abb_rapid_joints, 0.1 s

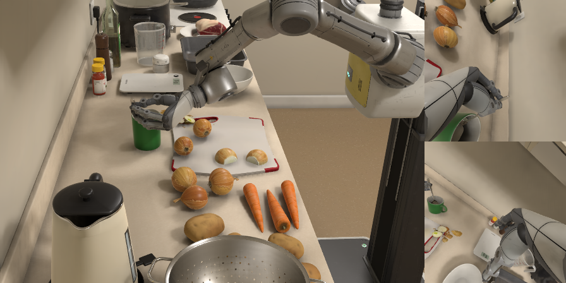R joints 105 67 -58 95 -94 96 -129, 582 -176 361, 0 0 -100, 100 0 0, 104, tips 9 -10 133, 25 112 135, 7 113 135, -11 113 131. L joints 115 47 -126 101 -146 66 64, 785 236 149, 98 -22 1, -19 -81 55, 0, tips 17 -42 134, 26 -55 135, 6 -55 135, -11 -55 132. Torso joints 668. Camera 700 1596 754, -8 -89 -46, -100 7 3
T_ROB_R: MoveAbsJ [104.9,67.1,-57.8,95.0,-93.5,95.8,-128.5], vmax, fine, tool0;
T_ROB_R: g_MoveTo 103.7;
T_ROB_R: Set_thumb [8.8,-10.0,133.1];
T_ROB_R: Set_index [24.9,112.2,134.9];
T_ROB_R: Set_middle [6.5,112.7,135.3];
T_ROB_R: Set_ring [-11.4,113.1,131.3];
T_ROB_L: MoveAbsJ [114.6,46.7,-126.0,100.9,-145.7,65.7,64.4], vmax, fine, tool0;
T_ROB_L: g_MoveTo 0.0;
T_ROB_L: Set_thumb [17.2,-42.2,133.8];
T_ROB_L: Set_index [26.4,-54.5,134.9];
T_ROB_L: Set_middle [6.0,-55.0,135.2];
T_ROB_L: Set_ring [-10.8,-54.7,131.6];
Set_torso [668.5];

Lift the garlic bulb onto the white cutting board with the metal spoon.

T_ROB_L: MoveAbsJ [115.1,48.3,-125.5,100.6,-144.3,63.3,63.7], vmax, fine, tool0;
T_ROB_L: g_MoveTo 0.5;
T_ROB_L: Set_thumb [18.3,-75.0,117.5];
T_ROB_L: Set_index [20.3,-37.1,126.1];
T_ROB_L: Set_middle [5.4,-44.6,129.6];
T_ROB_L: Set_ring [-10.8,-49.1,129.0];
